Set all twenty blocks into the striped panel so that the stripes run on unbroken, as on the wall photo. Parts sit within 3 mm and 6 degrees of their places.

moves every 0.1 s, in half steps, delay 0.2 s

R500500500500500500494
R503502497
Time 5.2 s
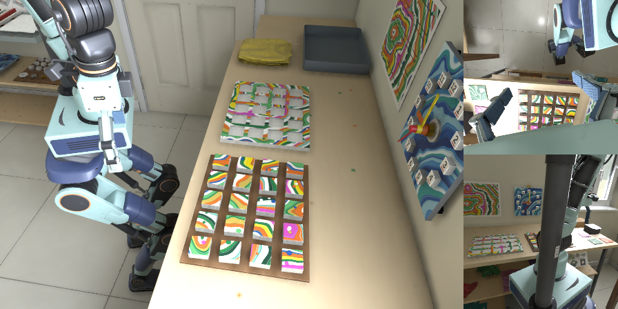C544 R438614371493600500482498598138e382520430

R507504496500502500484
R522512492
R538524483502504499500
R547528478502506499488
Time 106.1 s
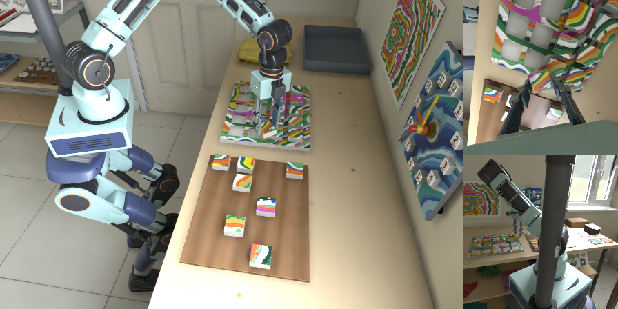C544 R525655439500600500586500551047e458553487

R493514614500422500500e465494527
R494518603500434500500e473498524
R495514583502450499500e483500517
R497512555503470500500e489502512
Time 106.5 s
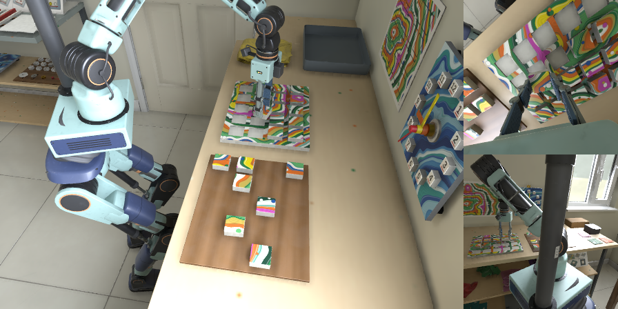C544 R524657464500600499542501591047e450549493

R499506530501486502500e497502505
R499502511
hold
R500500500502500499500
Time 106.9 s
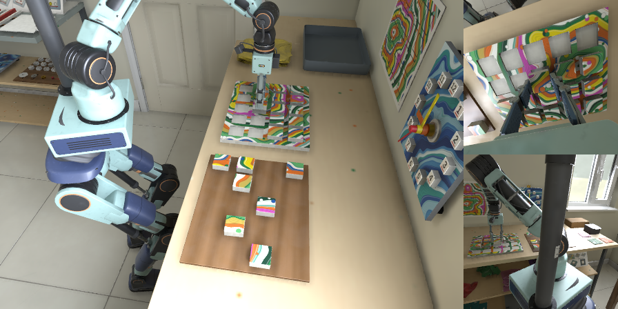C544 R523659477500600500517501598047e447550496

hold
hold
R500512500497500500500
R499522498
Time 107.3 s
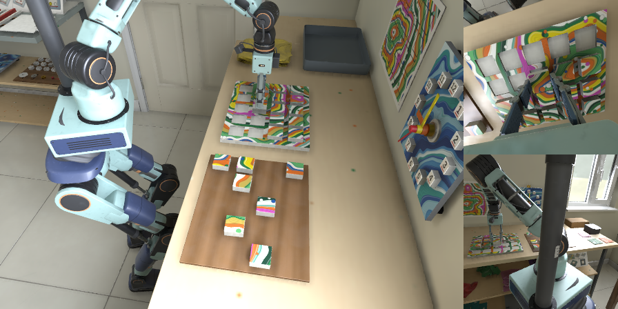C544 R523659477500600500517500599047e447550496

R498526501497500500500
R500524500
R500516500
R500510500500500500510
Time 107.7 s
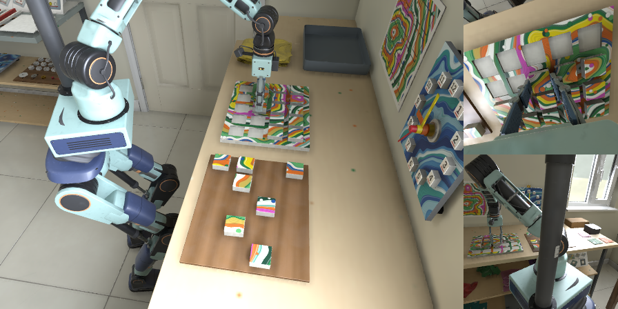C544 R523663477500600499517502599047e448552497

R500504500500500500504
hold
hold
hold
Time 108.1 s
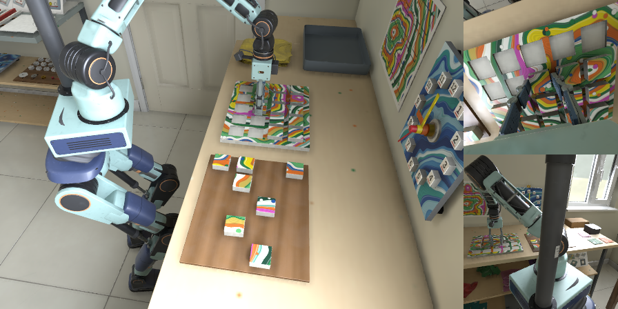C544 R523666477500600498517502599055e449553497

hold
hold
R500486500
R499472498
R499462493500502500500
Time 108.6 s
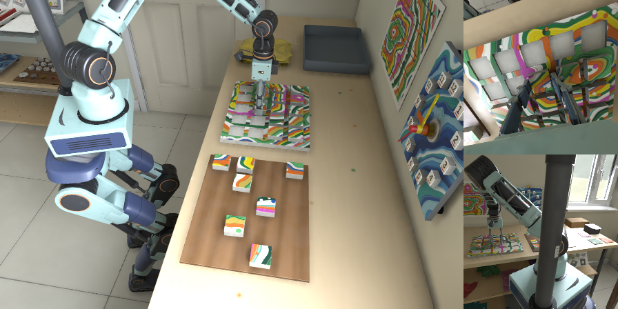C544 R523666477500600498517502599051e449553498

R500460482500506500507
R502470453500518500500e500488487
R499482422500530500500e511494482
R498494396500542500500e523498475
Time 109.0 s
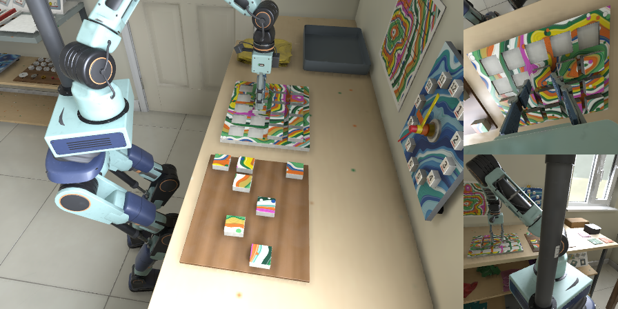C544 R523658474500600498520502598054e447549496

R499498382501552502500e533502468
R498500375501556502500e542506466
R498500372500558500500e545510464
R499500374499556498500e547514459
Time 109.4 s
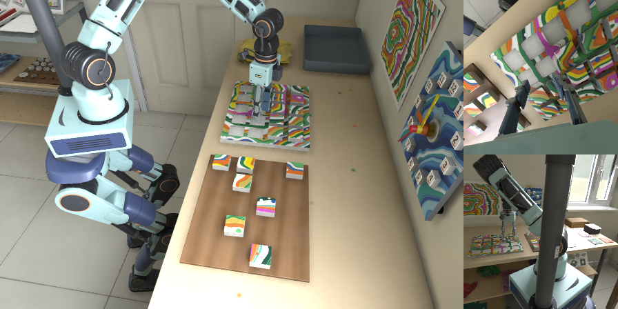C544 R523656451499600499552501586058e451548490

R498502372500556500500e550518454
R497500371500556500500e552522450
R499500374499556498500e551524446
R498502375499556498500e551526440
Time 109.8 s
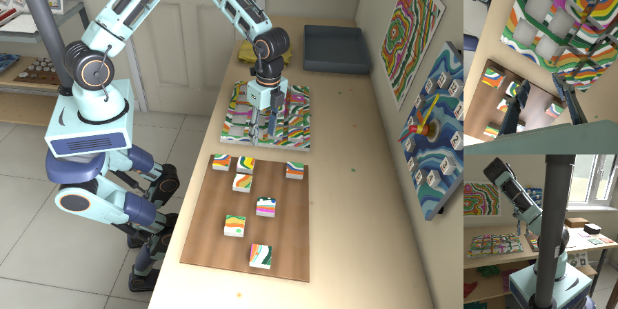C544 R522656424499600500583501556058e462551481

R499504374499556498500e552532434
R498510372500556500500e551536427
R499516377500554500500e548540421
R498518388499546498500e539538426
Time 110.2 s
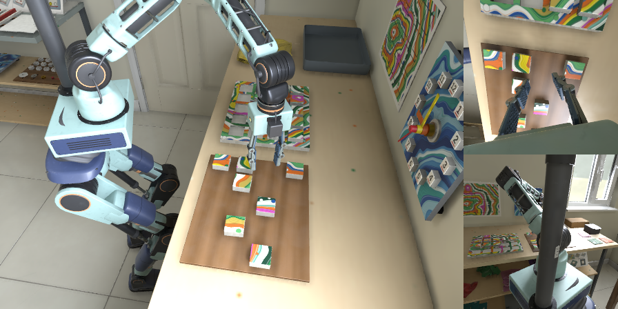C544 R521657397500600500598500517058e473557467

R498518409499534498500e529534435
R499514438499522498500
R500508466499510498500
R499502490
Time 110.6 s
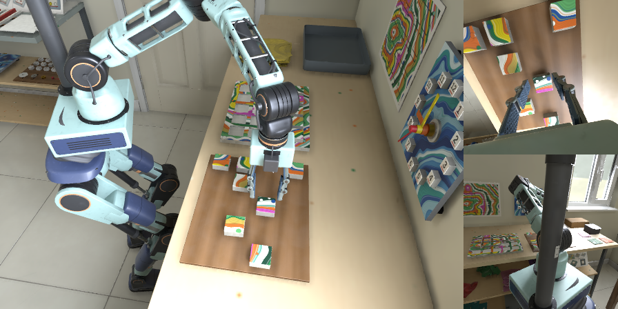C544 R520661374500600501599501486058e482566451

hold
hold
hold
R502512499
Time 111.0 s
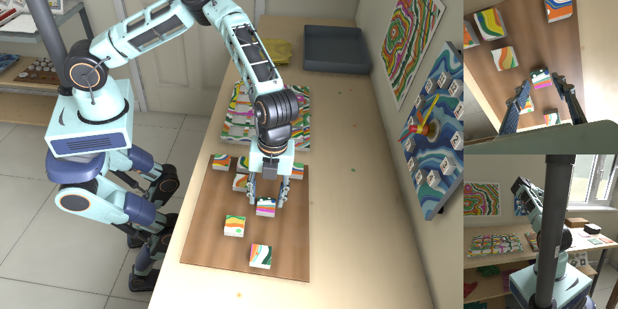C544 R520661372500600500599500484058e483567447

R502522499500502500500
R502526499
R500522500500500500483
R498514501
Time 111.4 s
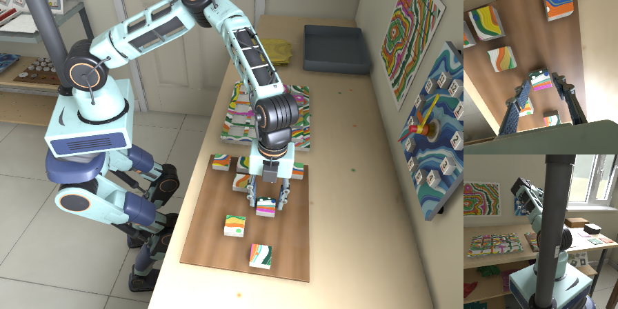C544 R520664371500600500599500483058e483568447

R500506500
R500502500
hold
hold
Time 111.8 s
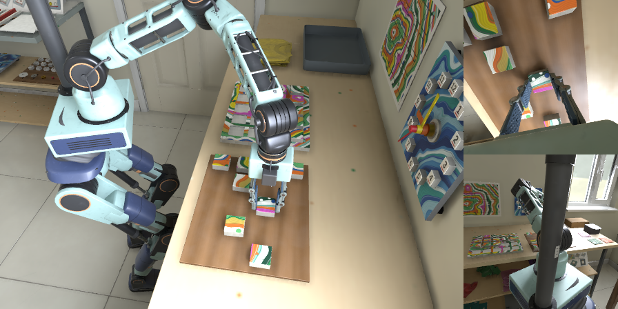C544 R520667372500600500599500483047e484569447

R500500500500500500492
R500496500
R500486500
R500468506500496500500
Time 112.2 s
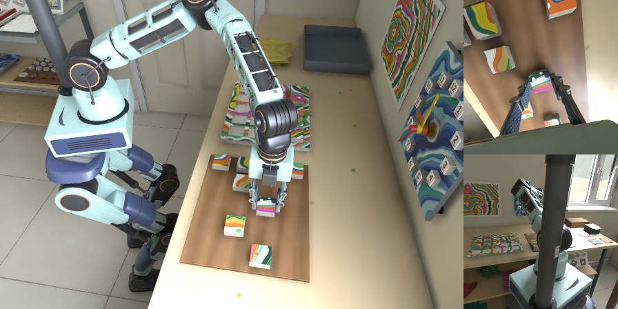C544 R520667372500600500599500483047e484569447

R500456513500490500500
R499454533500474500500e482472528
R499460551500454500500
R500476571500432500500
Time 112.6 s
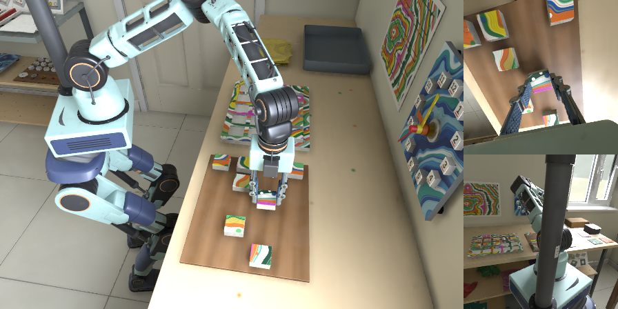C544 R520660374500600500599500489047e482566448

R501492581498418501500
R499498585498412501500e465464546
R499498588501410502500e464464541
R498500586501410502500e462464533
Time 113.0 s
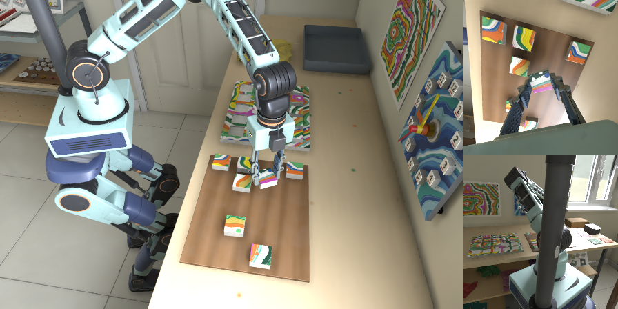C544 R521655389501600499592500540047e476557457

R499500585501410502500e461464528
R499500585500412500500e460466524
R501500587500410500500e460466521
R498500586501410502500e462470517
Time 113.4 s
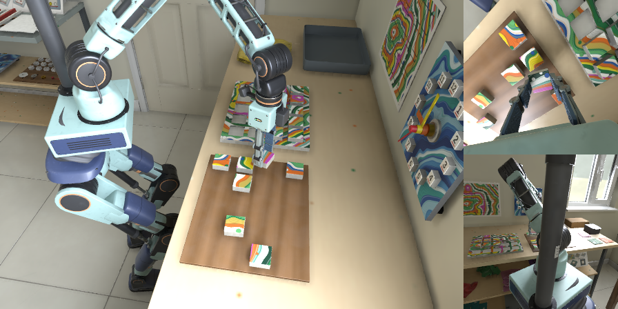C544 R521655408500600500546500589047e467549465

R498500586501412502500e464474513
R499500585500412500500e467476510
R499498585500412500500e470478508
R499500585501410502500e474480507
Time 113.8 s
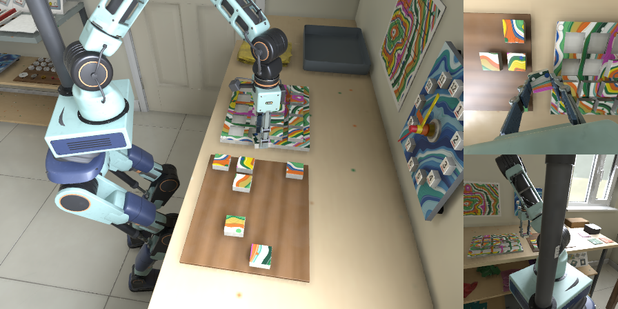C544 R521656426500600500481500598047e459542470

R501504587501410502500e478486506
R501508587502414499500e481490506
R499514585502416499500
R499516575500428500500
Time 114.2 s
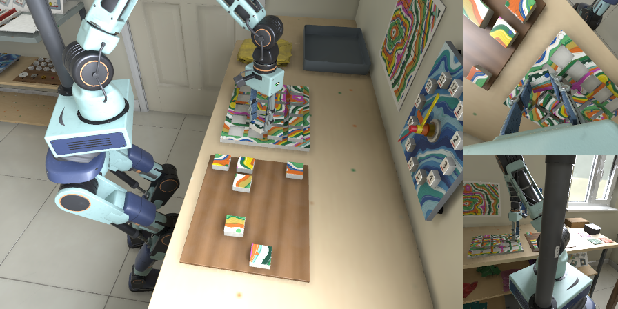C544 R521656445499600500423499564047e453538472

R501516562500444500500
R500512543500466500500
R498506523502484499500
hold
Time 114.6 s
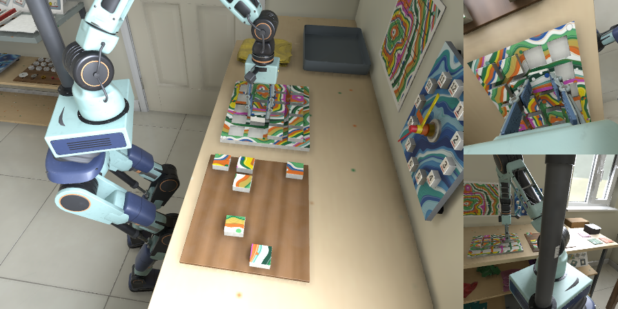C544 R521659460499600499402499521047e451538473

hold
hold
hold
R500512500498500501500
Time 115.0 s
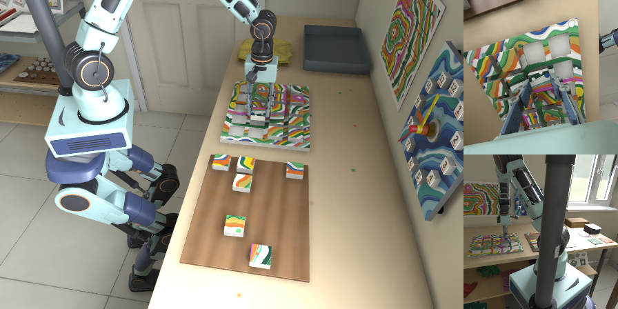C544 R521660462500600500401500517047e451538473

R499522498497500503500
R500526500
R500522500
R498516501
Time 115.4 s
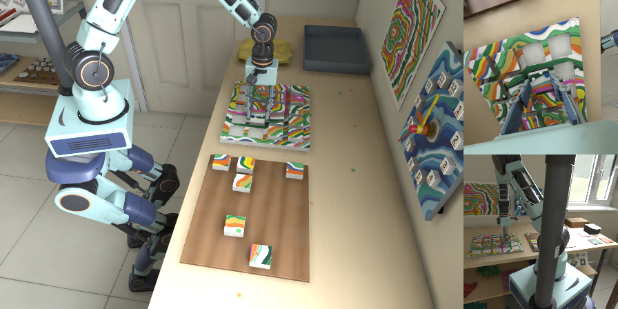C544 R521663462499600499401499517047e452539474

R500510500500500500510
R500504500500500500504
hold
hold
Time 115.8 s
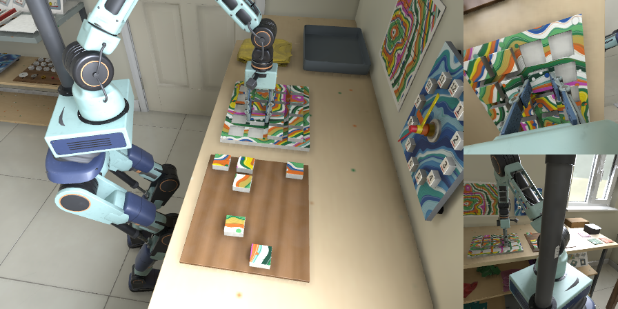C544 R521666462499600499401499517050e454541475

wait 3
R500486500
R500470497e486490502
R499460493
R495462485500500500507
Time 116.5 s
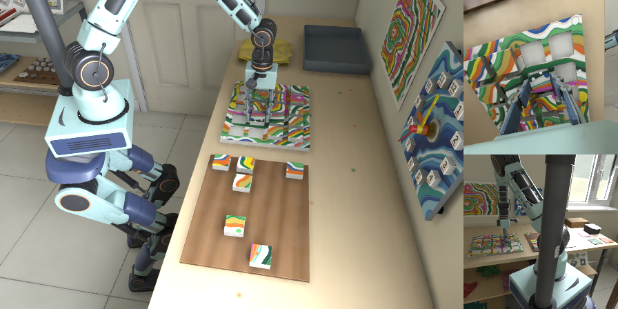C544 R521665462499600499401499517051e453540475

R492470460
R485482431
R483492407500502500500
R479498394
